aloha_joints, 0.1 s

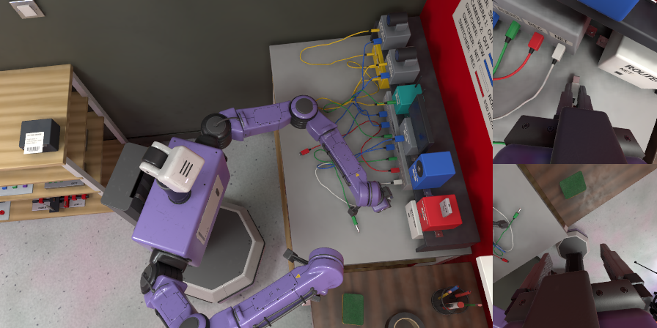R joints 140 25 65 81 92 120 -172, 491 -114 308, 0 0 -100, -1 -100 0, 94. L joints 85 38 90 82 -93 -99 114, 662 252 32, 41 30 -86, 60 -80 1, 14. Torso joints 687. Base. Camera 423 -271 1528, -17 32 -93, 95 30 -7
[1.491, 0.660, 1.573, 1.426, -1.622, -1.728, 1.996, 0.15, 2.441, 0.441, 1.131, 1.415, 1.608, 2.098, -3.005, 1.00, 0.687, 0.000, 0.000, 0.000]

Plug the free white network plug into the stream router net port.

[1.554, 0.684, 1.592, 1.553, -1.541, -1.827, 2.039, 0.00, 2.443, 0.440, 1.130, 1.413, 1.608, 2.101, -3.008, 1.00, 0.686, 0.000, 0.000, 0.000]
